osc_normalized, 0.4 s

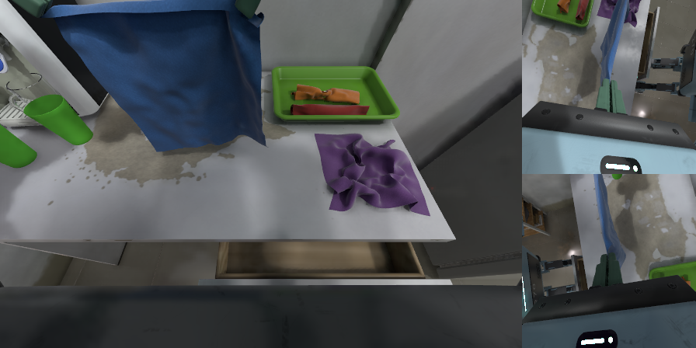R 500 12 429, -1 57 -82, 100 0 -1, 2. L 502 246 430, 0 -58 -82, -100 -1 0, 2. Base. Head 0 57. Camera 234 0 495, 54 0 -84, 0 -100 0

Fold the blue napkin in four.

[0.000, 0.000, 0.000, 0.000, 0.000, 0.000, 0.93, 0.000, 0.000, 0.000, 0.000, 0.000, 0.000, 0.93, 0.000, 0.000, 0.000, 0.000, 0.000]
